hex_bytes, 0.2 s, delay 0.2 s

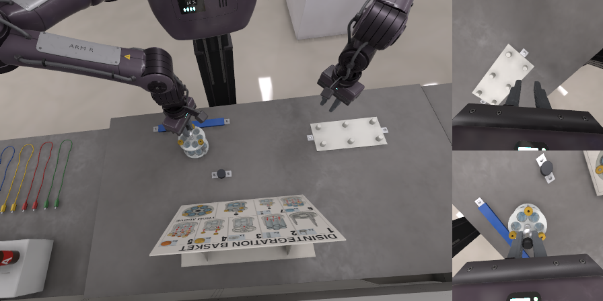R -184 650 357, 0 100 0, -40 0 -92, 17. L 275 634 421, 0 100 0, -65 0 76, 25. Base. Camera 790, -8 92 39, 100 9 0

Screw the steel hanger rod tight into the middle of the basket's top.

7F7803833800800800E86800800800800800800C6F800800800
